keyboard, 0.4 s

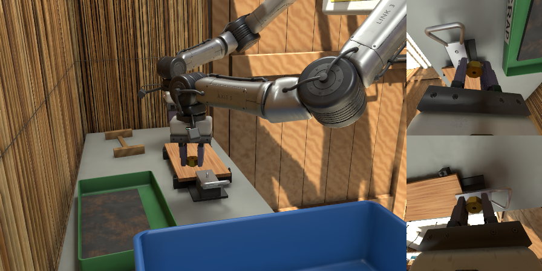R -104 338 1212, 0 100 0, -23 0 97, 29. L -32 338 857, 0 100 0, -100 0 10, 29. Base. Camera 1265, -1 31 95, 100 2 0

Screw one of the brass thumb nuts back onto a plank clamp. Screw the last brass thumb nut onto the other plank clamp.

R> d25 f8 x29 L> d30 f8 w22 q18 x29
